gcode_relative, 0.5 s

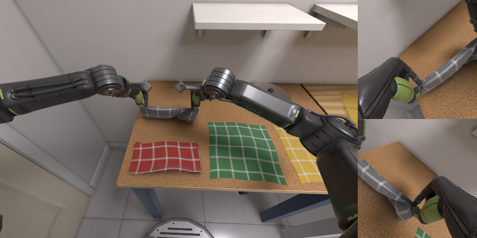R 545 -41 889, 4 9 -99, 98 17 5, 0, tips 15 34 124, 17 47 124, 7 45 63, -10 43 56, -22 42 51. L 541 157 892, 4 -9 -99, -98 17 -5, 0, tips 15 -39 123, 17 -54 124, 7 -45 63, -10 -43 56, -22 -42 51. Base. Head 2 48. Camera 102 3 1305, 67 2 -75, 3 -100 0

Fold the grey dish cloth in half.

T1 G91 G1 X-23.4 Y-0.5 Z-20.9 A-0.1 B-1.9 C-0.3 S0.0
T2 G91 G1 X-24.6 Y0.2 Z-22.1 A-0.4 B-2.1 C0.3 S0.0
